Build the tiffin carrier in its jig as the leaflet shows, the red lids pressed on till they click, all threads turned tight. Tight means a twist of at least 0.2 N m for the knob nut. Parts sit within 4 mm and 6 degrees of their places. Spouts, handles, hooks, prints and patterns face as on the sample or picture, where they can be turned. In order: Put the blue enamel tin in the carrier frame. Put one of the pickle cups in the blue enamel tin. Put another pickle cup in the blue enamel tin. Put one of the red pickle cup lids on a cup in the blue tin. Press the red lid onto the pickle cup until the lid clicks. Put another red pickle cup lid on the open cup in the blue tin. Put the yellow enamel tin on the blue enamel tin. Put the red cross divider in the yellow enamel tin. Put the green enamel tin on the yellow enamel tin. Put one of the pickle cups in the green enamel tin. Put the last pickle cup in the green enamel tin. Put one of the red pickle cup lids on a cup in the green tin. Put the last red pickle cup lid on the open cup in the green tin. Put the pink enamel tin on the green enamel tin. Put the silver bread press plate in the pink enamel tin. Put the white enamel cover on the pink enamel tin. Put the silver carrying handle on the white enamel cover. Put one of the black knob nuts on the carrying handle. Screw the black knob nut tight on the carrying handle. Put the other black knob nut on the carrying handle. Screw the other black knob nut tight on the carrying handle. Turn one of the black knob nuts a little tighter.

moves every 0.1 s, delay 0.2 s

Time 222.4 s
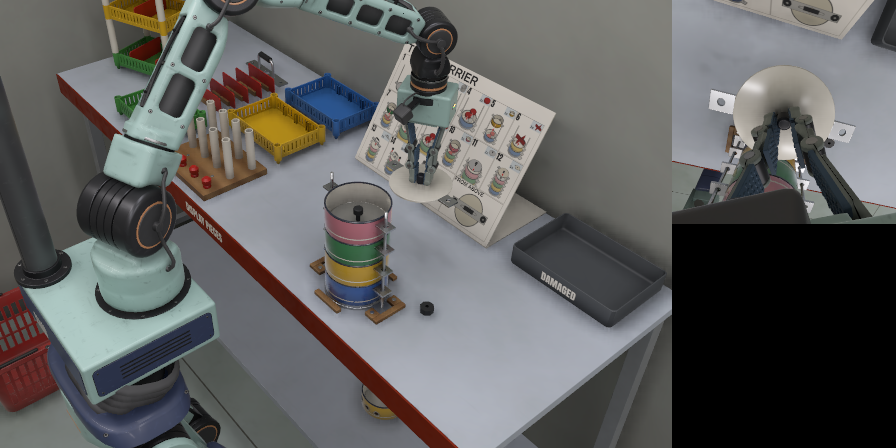C539 R540700538500600500593500464015e459601515

R469473473
R465485470
R463494468499499501500
R464499469
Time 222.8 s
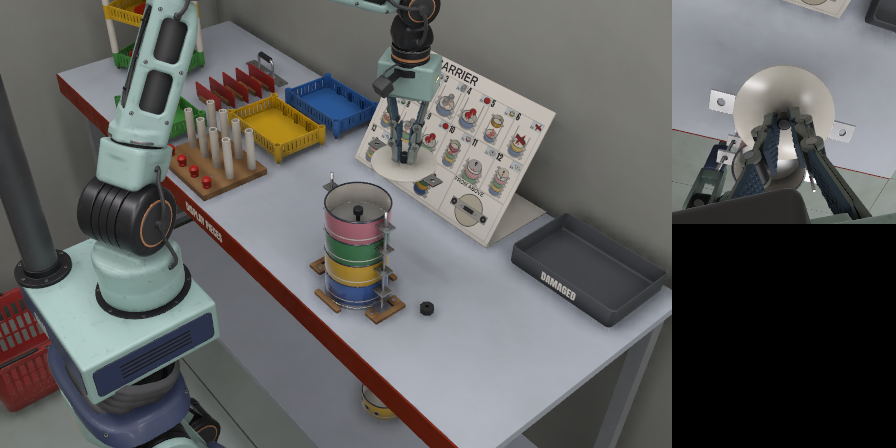C539 R529684529500600501593500464015e448590502

R467500472
R476503479
R486505488
R494504496
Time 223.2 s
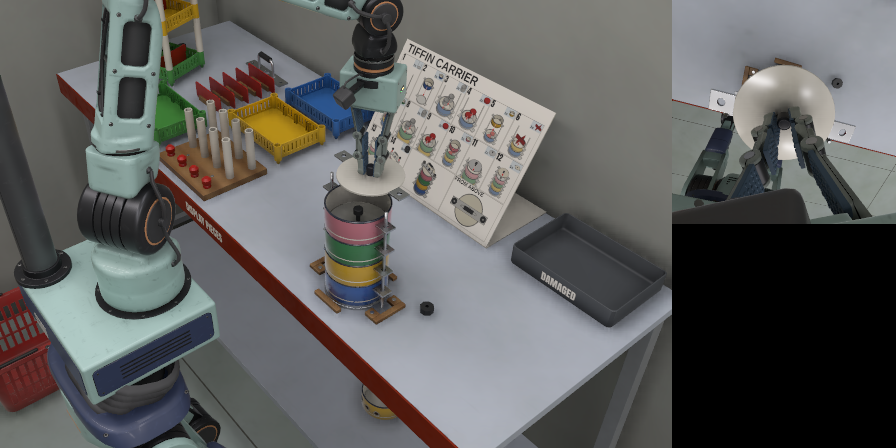C539 R514683516500600500594500465015e437582485

hold
R500500500
hold
hold
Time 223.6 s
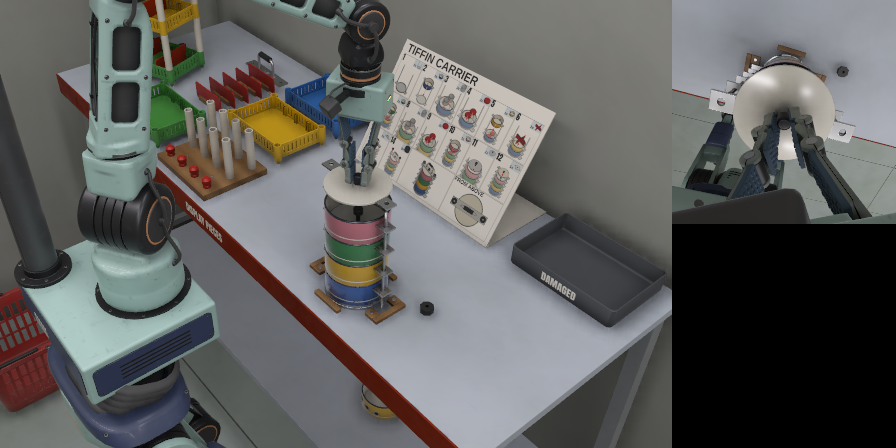C539 R510684513500600500594500465015e435581481

R500502500
R501504501
R501505501
R500505500
R499505500
